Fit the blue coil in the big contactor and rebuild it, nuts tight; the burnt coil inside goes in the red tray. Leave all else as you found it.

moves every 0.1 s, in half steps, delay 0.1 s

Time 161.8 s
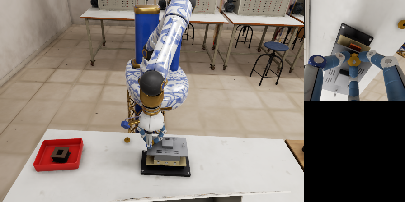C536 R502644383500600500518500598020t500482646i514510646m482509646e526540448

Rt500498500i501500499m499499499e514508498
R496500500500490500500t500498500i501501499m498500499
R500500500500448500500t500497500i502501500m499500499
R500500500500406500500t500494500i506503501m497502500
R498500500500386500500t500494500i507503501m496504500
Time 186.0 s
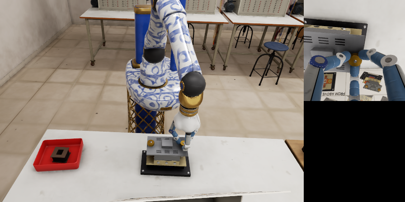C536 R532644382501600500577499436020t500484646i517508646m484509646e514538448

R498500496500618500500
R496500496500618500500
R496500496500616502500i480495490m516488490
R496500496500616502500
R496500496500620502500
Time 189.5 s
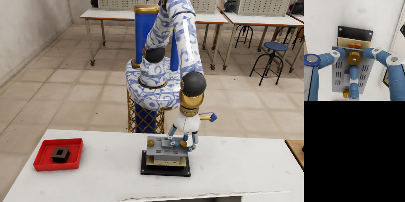C536 R532644382500600499472499404038t500472647i524514647m477512646e520538450

R500500500500382498500m499501500
R500500500500382498500
R500500500500382500500m500499500
R500500500500384498500
R502500502500382498500
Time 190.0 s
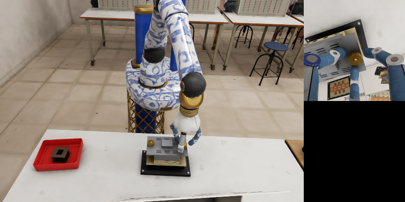C536 R532644382500600500574500432040t500472647i524514647m476514647e513538448

R500498500498382498500
R500498500498382498500
R500500500500382500500
R500500500500382500500
R500500500500382498500
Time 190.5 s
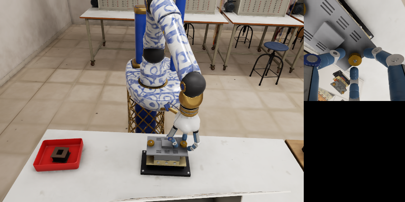C536 R532644382500600500593500536039t500472647i524514647m476513647e505539446

R500500502500382498500t500503500i497498500m503499500e478506494
R500500500500382498500t500505500i495497500m505498500
R502500500498382498500t500505500m505498500
R500500500498382498500t500505500i495497500m505497500
R500498500498390500500t500505500i495497500m505497500
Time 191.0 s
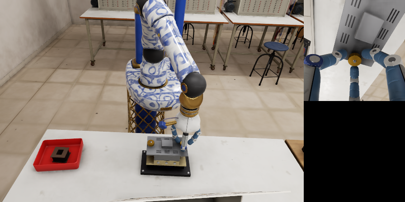C536 R532644382501600500497500600030t500477647i520511647m480512647e496542443

R500498500500432500500t500505500i495497500m505497500e474510492
R500500500500476500500t500505500i495497500m502499500
Rt500503499i495497498m505498498
Rt500508496i489493494m513494494
R500500500500508500500t500513493i483489489m519490489
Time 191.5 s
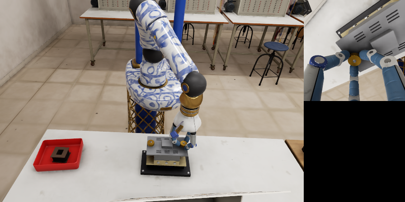C536 R532644382500600500457500590023t500481647i516510648m482510648e493543442

R500500500500550500500t500514493i482489489m520490489
R500500500500594500500i482490489
R500500500500614500500
R498500500502618500500t500512494i480493489m517489490
R498498500502618502500
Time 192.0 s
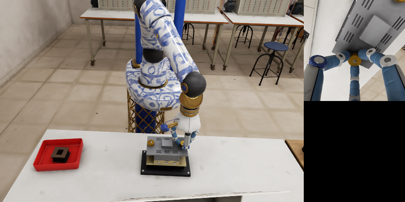C536 R532644382501600499514501599020t500483646i517507647m485510647e498541444

R500500500500618502500
R500500500500618502500
R500498500502620502500
R500500500502620502500
R498500500500618502500i480493489
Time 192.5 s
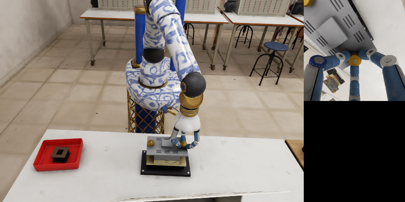C536 R532644382500600500595500530020t500483646i517508647m484510646e506539446

R498500500500616502500
R498500500500618502500
R498500500500618502500
R498500498500618500500
R498500498500620500500i479493489m516488490
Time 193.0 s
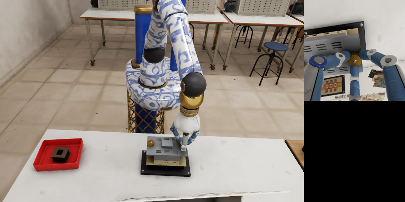C536 R532644382500600500570500428020t500483646i517509647m485510646e513538448

R498500500500620502500
R498500500500618502500
R498500498500618502500
R496500498500618502500
R496500500500618502500
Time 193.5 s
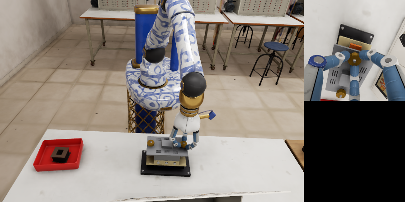C536 R533644382500600500466500406020t500482646i516509647m485509646e520538449

R496500500500618500500
R496500500500618500500
R496500500500618502500
R496500500500618502500t500514493i481493490m515490491
R496500500500618502500
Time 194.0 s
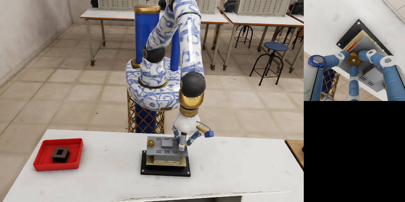C536 R533644382501600500401501490020t500481646i515509646m484508646e528539451

R496498500500618502500
R496498500500618502500i484492491m517492491
R496500500500618502500
R496500500500618502500
R496498500502610502500t500511496i488493494m514493493
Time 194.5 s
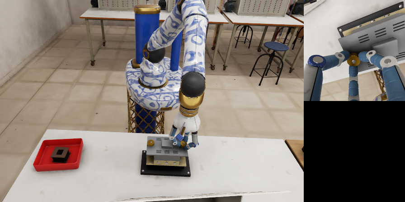C536 R533644382501600499447501585020t500482646i514509646m483508646e536541453

R496498498500568502500t500503499i496498498m505497498
Rt500499500i500501500m500499500
Rt500498500i501500500m499499500
R498500500502490500500t500497500i501500499m499499499
R500502500502448500500t500497500i502501500m499499499
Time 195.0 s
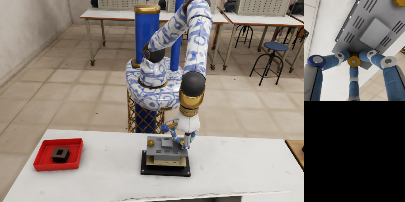C536 R532644382500600499497501600024t500481646i515511647m480510648e540543453

R500502500500404500500t500494500i506503500m497501499
R498500502500386500500t500494500i508503500m496504499
R500498502500382498500
R502500500500382498500m498503500
R500500500500382498500i503501500m500501500
